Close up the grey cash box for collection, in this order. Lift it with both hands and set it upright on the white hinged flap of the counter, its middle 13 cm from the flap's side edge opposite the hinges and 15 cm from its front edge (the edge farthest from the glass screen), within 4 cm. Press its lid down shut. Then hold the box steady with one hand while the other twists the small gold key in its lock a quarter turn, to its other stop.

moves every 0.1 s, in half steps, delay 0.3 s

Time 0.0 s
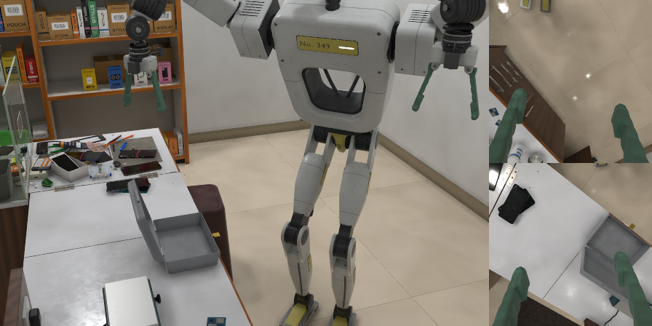C526 R417645654500600500589500454124e430545723 L622616558500600500589500454124e673528610

hold
R500506500 L500506500
R500518500e499512497 L500516500e499514497
R500530500e499526496 L501530498e497528497
R499540502503500499500e497538497 L501542498503500499500e497540495
R500546500e494542498 L498546499e502544494
R500552500e494544498 L500552500e504546493
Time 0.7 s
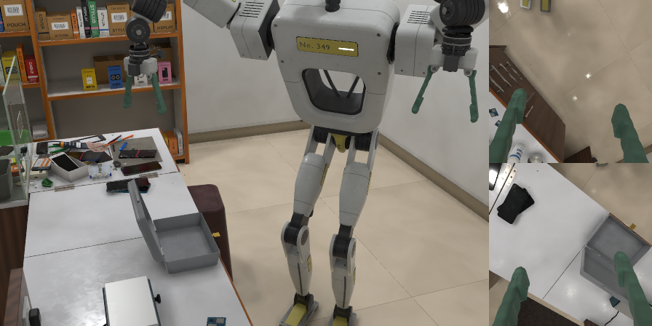C526 R417648654500600500589500454124e430546723 L622619558500600500589500454124e674529610

R500546500e496542501 L500546500e506544495
R500540500e497540501 L500540500e505542497
R500538500e497540501 L500538500e504540499
R500540500e497540501 L500540500e504540499
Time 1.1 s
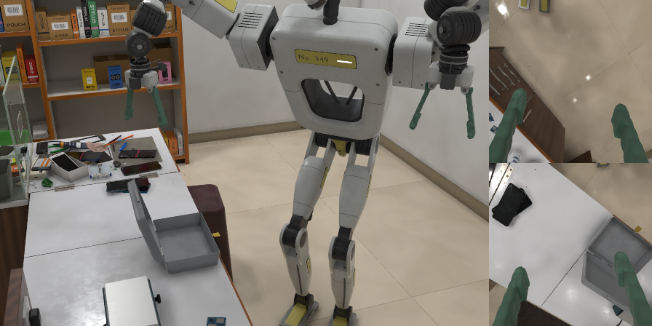C526 R416659654501600501589500454124e429555722 L621630557501600501589500454124e674539608

R500540500e497540501 L500540500e504542499
R500544500e496542501 L500542500e505544497
R500542500e496542501 L500542500e505542497
R501538498e497538501 L500540500e504538499
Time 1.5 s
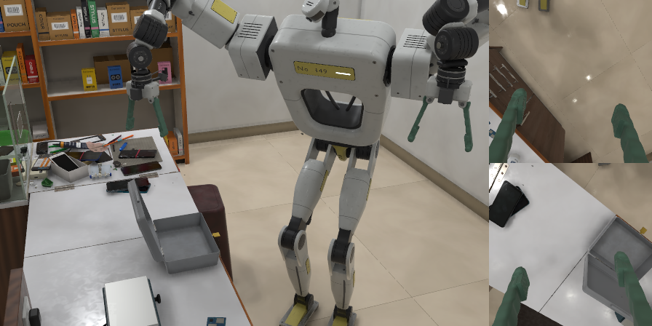C526 R417667654500600501589500454124e428564722 L621638557500600501589500454124e674548608

R501538498e497538501 L500540500e504538499
R500540500e497538503 L500540500500500500500e504540499
R500540500e497538503 L500540500e504540499
R500538500e497538503 L499538502e504540499
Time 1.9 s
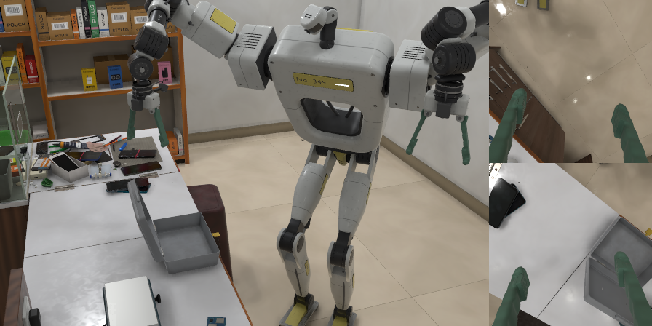C526 R417676654500600501589500454124e427573722 L622647557500600501589500454124e675557607

R500532500497500501500e498534506 L499530502e503536503
R500520500e502524507 L500520500497500501500e503526505
L502508501
L502500501500500500500
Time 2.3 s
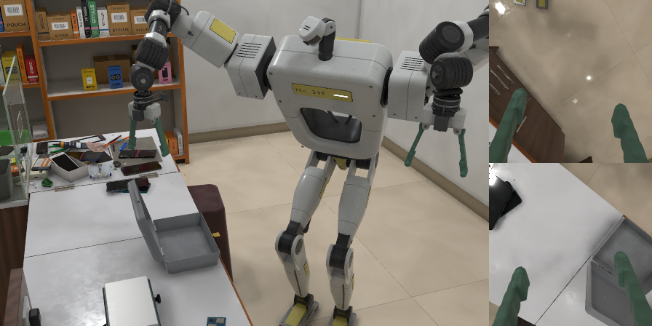C526 R417685654500600501589500454124e427581722 L621656558500600501589500454124e676565607

hold
hold
L498502499
L497502501499500502500
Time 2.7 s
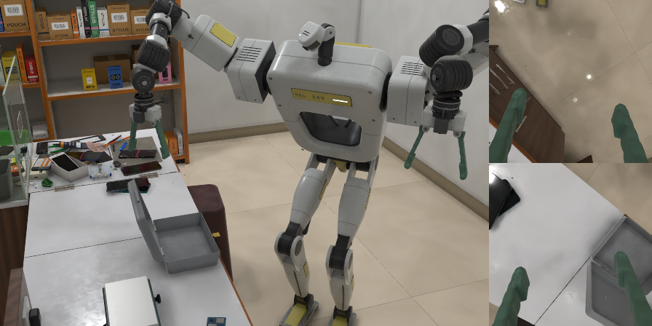C526 R417686654500600500589500454124e427584723 L622657558500600500589500454124e676568608

R503506497500496500500 L492508504499506516500
R508510494499494502500 L486516506498512533500
R515512492499490502500 L477522507496518547500e607570521
R516514490499486502500 L470526509493522555500e611578535
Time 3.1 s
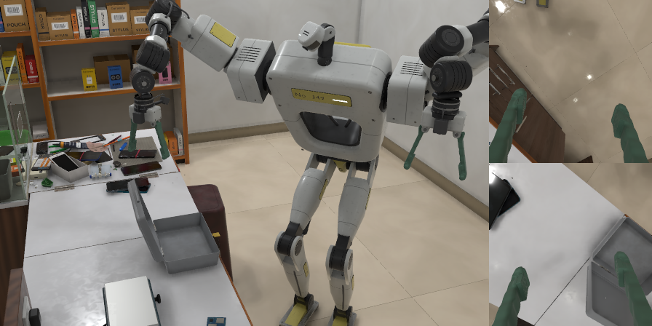C526 R417686654500600500589500454124e427584723 L621657558500600500589500454124e676569608

R515518492497482501500 L462526513490526560500e613596536
R514520490497480503500 L455526515485530560500e605614531
R514518490497482503500 L456524513481528553500e583612524
R511516491497484503500 L460522508482522545500e561596519
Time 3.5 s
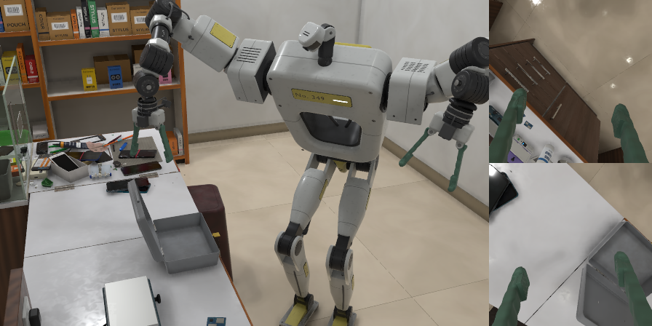C526 R419689652499600499593501462124e427584721 L616662560464593499575529441124e696582612

R509514492497484503500 L462518507481520540500e543582516
R508516494499482502500 L461518511478520537500e531564516
R509514492499482504500 L459520510475520534500e521540513
R511514491499482504497 L458520508473518533497e511530506
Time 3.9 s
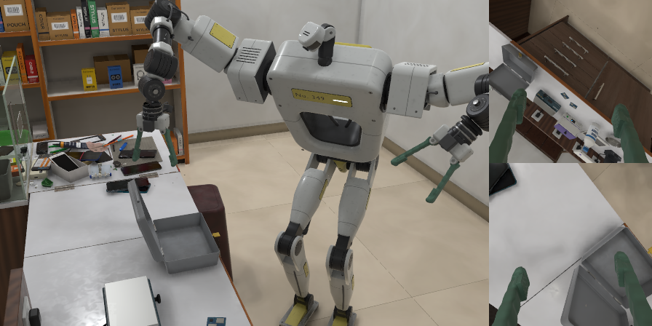C526 R422693650497600497597502475124e426585721 L607667562432573498548543424124e714604617

R511516491499476504500 L451524510467520538500e508538496
R514520490496470505492 L438530512456524541492
R514522488496466507500 L427534513446524539500
R514522488498462508494 L422536513440522538494
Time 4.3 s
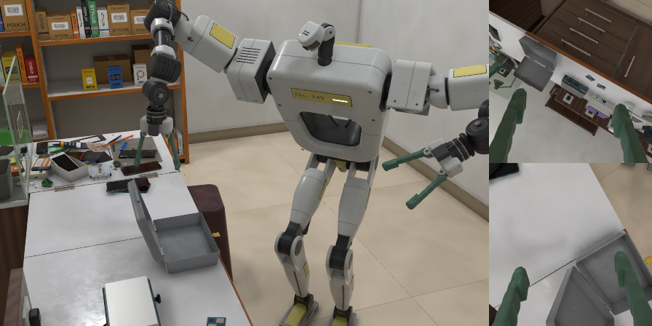C526 R424696648495600496599505489124e426585719 L597671564415553498525536410123e719614619

R512522487499460508500 L418536514436518530500
R512522487499460510494 L412538512430516522494
R512524487497458510500 L410538513428514515500
R512524489499458510493 L408538513428512509493
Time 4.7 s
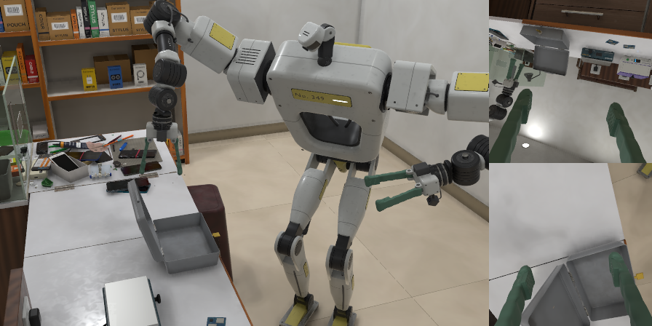C526 R427700646491599492598510515110e426586716 L582678567403526498502500400110e719632612

R510522488498458512500e493512487 L408538511425510504500e437610466
R510520488500458513492e493514489 L407538510424510501492e431596466
R507520490500458513500e490520491 L404538512425510499500e425586466
R509522490500456513492e486526491 L405538510427508498492e420576468
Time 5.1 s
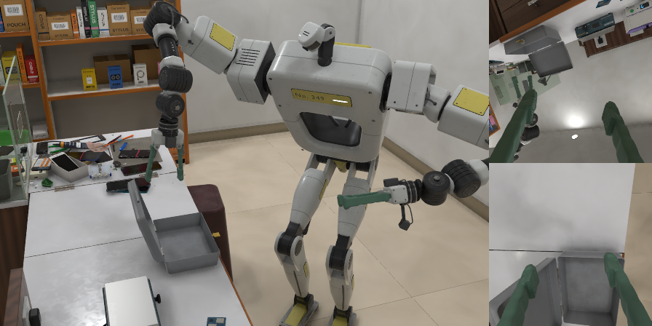C526 R430705643486598487588518545097e427586713 L562686570401514498494450414097e710661604

R507520490500456513500e490520491 L405536510425508497500e417564470
R507520490502458513493e497510484 L405538510424510495493
R507520490502460513500e494518486 L403538507425510491500
R506518489504460514493e489526488 L403536507428510490493
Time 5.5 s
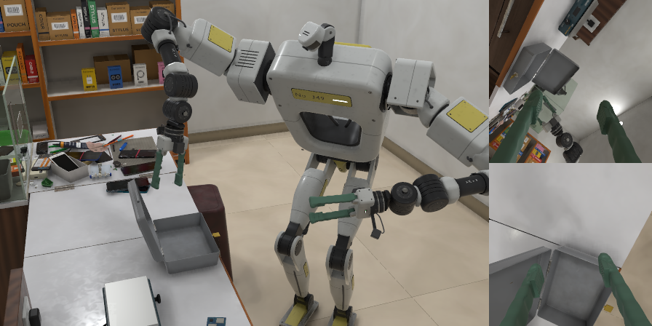C526 R432710641482597483567525570081e424590710 L541694572401513498490412454081e694681597

R503520490503458516500e492524487 L401536509428512490500
R503518490503458516494 L401536507426514487494
R505520491503460516500 L401538507427514485500
R505520491503460516495e491524489 L400536504429514486495
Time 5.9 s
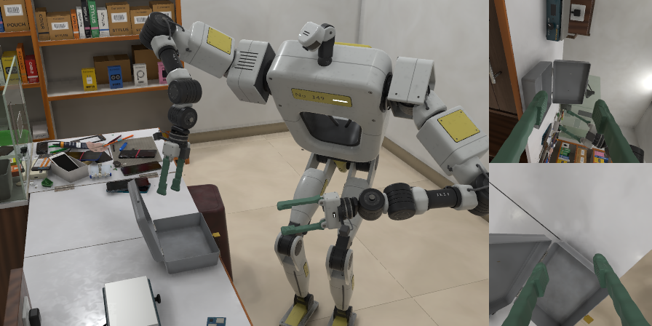C526 R433714638478595479539529587067e423594707 L520702574401517498483402508068e674691590

R503520490505460516500e487534489 L398538505429516486500
R499520489505462516500 L394538504429520486500
R499522489505462518500 L392538504429522486500
R499522489505460518500e491532489 L390540503431522487500
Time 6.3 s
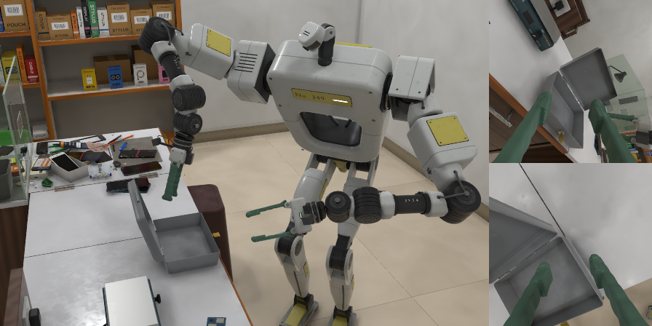C526 R434718636474593474507529596056e422598703 L498710575403525498479422559056e652694584

R499522491505464516500e487538494 L392540502435520488500
R494524492506470514500e493528489 L397536501442520490500
R495520490503478511500 L414532500458514495500
R496516492 L434524498477506499500
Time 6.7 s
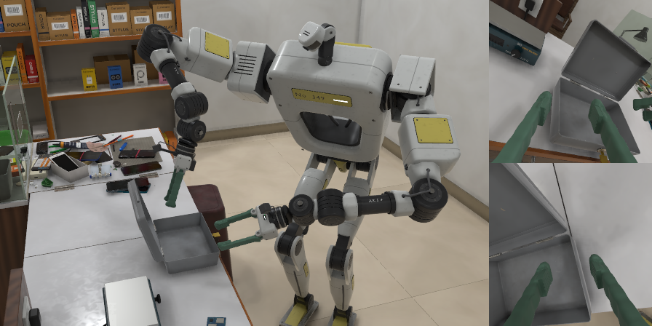C526 R434723634470590470476523594056e421603700 L474719576406533499486464592056e627690580

R497510497 L460516500492502499500
R498504499500500500500 L484506499
hold
R503500499
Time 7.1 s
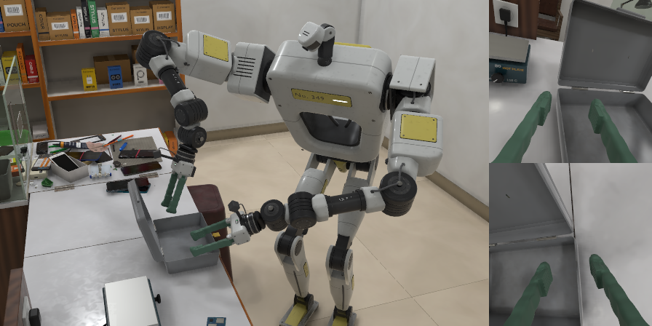C526 R433727632468589468463519591056e420608698 L457725577407536498494490599056e606686582

R503500499500500500492 L503500499500500500494
R500510500 L502510501
R501524503500498500480 L504524501500498500486
R502540501 L503540503
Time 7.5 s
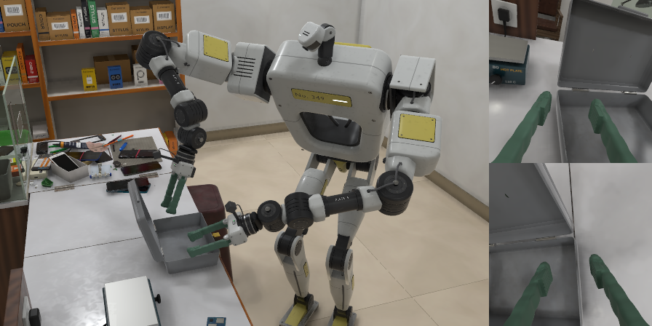C526 R433727632468589468462519591056e420608698 L456725577407536498494490599056e604686583

R500550500500500500491 L501550503
R500546500 L500548500
R499536502e491534501 L502538501
R500522500e490532505 L503522499
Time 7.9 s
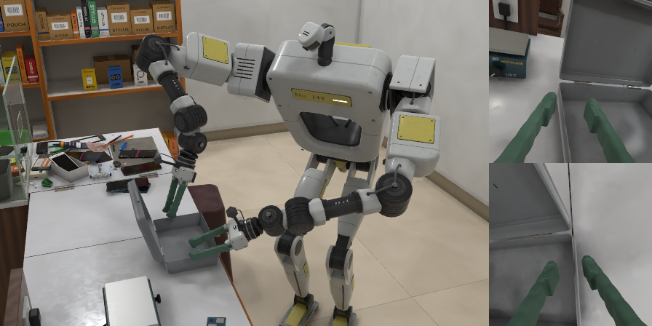C526 R433733632468589468462519590033e419611696 L457731577407536497493491599042e604688584

Re495516503 L500508500500500500497
hold
R502498501500500500468 L500500500500500500484
hold
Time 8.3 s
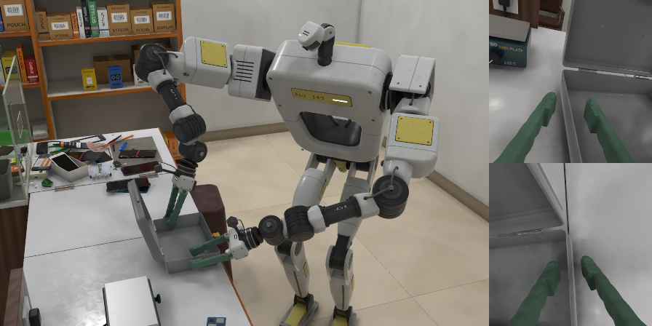C526 R433740632468589468462519591032e418619694 L457738577407536497493491599042e603691587

hold
hold
hold
hold
